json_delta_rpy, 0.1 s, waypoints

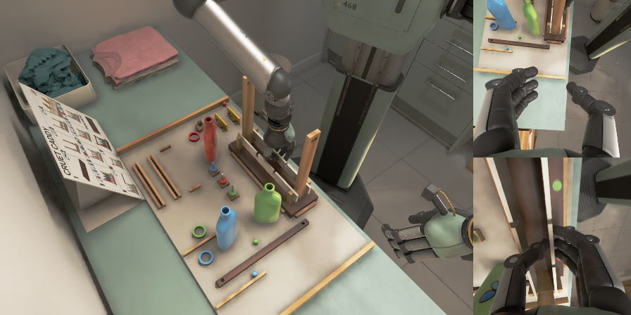R 379 -78 90, -9 4 -100, -94 32 10, 2, tips 0 -11 145, 23 8 147, 0 8 147, -23 8 147. L 543 298 310, -18 -51 -84, -95 30 2, 46, tips 0 33 144, 23 -31 146, 0 -31 146, -23 -32 146. Base. Camera 978 204 949, -48 -36 -80, -59 81 -1

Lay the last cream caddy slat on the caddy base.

{"right": {"position": {"x": -0.1, "y": -0.8, "z": -1.6}, "rotation": {"roll": 0.0, "pitch": 0.2, "yaw": 0.1}, "grip": 0.08, "thumb": {"thumb_x": 0.0, "thumb_y": -5.7, "thumb_z": -0.4}, "index": {"index_x": 0.0, "index_y": 5.7, "index_z": -0.3}, "middle": {"middle_x": 0.0, "middle_y": 6.1, "middle_z": -0.4}, "ring": {"ring_x": 0.0, "ring_y": 6.1, "ring_z": -0.4}}, "left": {"position": {"x": 0.2, "y": 0.0, "z": -0.3}, "rotation": {"roll": -0.5, "pitch": 0.1, "yaw": -0.1}, "index": {"index_x": 0.0, "index_y": 0.6, "index_z": -0.1}, "middle": {"middle_x": 0.0, "middle_y": -0.1, "middle_z": -0.1}, "ring": {"ring_x": 0.0, "ring_y": -0.3, "ring_z": 0.0}}, "base": {"forward": 0.0, "left": 0.1, "turn_left": 0.0}}
